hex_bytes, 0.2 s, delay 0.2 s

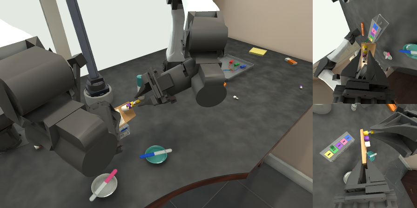R -93 293 336, 38 71 59, 87 -49 3, 8. L -42 309 415, -87 49 -3, 40 68 -61, 21. Camera 447, 0 61 79, 100 0 0

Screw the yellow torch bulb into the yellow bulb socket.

800800800804803805FFF7F87EA7FC804801299B8D
